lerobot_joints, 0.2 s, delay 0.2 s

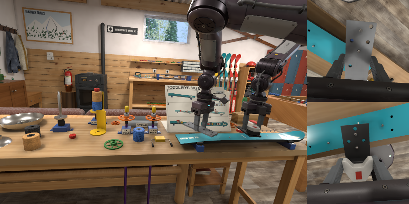R joints 112 10 -125 114 -54 8 37, 369 -22 123, 0 0 -100, -44 -90 0, 57. L joints 108 45 -125 107 -65 5 -19, 459 224 124, 1 0 -100, -20 98 0, 51. Torso joints 788. Base. Camera -4 725 385, 85 -46 -24, -46 -88 6
{"right_j1.pos": 112.2, "right_j2.pos": 9.6, "right_j3.pos": -124.6, "right_j4.pos": 114.1, "right_j5.pos": -53.9, "right_j6.pos": 8.3, "right_j7.pos": 36.7, "right_grip.pos": 52, "left_j1.pos": 107.9, "left_j2.pos": 44.8, "left_j3.pos": -125.2, "left_j4.pos": 107.0, "left_j5.pos": -65.1, "left_j6.pos": 5.1, "left_j7.pos": -19.0, "left_grip.pos": 46, "t1.pos": 787.9, "forward.pos": 0.0, "left.pos": 0.0, "turn_left.pos": 0.0}

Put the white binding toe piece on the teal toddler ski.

{"right_j1.pos": 115.9, "right_j2.pos": 14.8, "right_j3.pos": -131.0, "right_j4.pos": 118.8, "right_j5.pos": -49.4, "right_j6.pos": 7.2, "right_j7.pos": 4.3, "right_grip.pos": 43, "left_j1.pos": 107.6, "left_j2.pos": 37.6, "left_j3.pos": -126.4, "left_j4.pos": 106.9, "left_j5.pos": -61.4, "left_j6.pos": 5.6, "left_j7.pos": -40.4, "left_grip.pos": 37, "t1.pos": 787.9, "forward.pos": 0.0, "left.pos": 0.0, "turn_left.pos": 0.0}
